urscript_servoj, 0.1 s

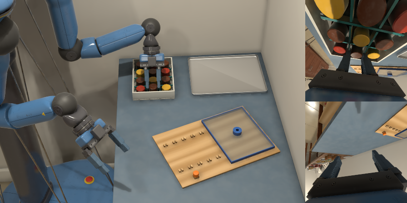R joints 5 -27 145 -12 -69 14, 405 -289 187, 72 -26 -64, 35 94 0, 94. L joints 23 -6 112 34 -108 -88, 400 220 52, 13 -52 -84, 97 25 -1, 34. Torso joints 690. Base. Camera 798 -1248 1358, -20 71 -68, 97 23 -4
servoj([0.0894, -0.4749, 2.5342, -0.2147, -1.2126, 0.2488]) # right
rq_move(0) # right
servoj([0.3928, -0.1037, 1.9522, 0.5898, -1.8840, -1.5303]) # left
rq_move(163) # left
set_torso([0.690])
set_base([0.000, 0.000, 0.0000])

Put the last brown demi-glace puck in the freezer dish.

servoj([0.3923, -0.1111, 1.9384, 0.5846, -1.8569, -1.5489]) # left
rq_move(122) # left
set_base([0.000, 0.000, -0.0002])
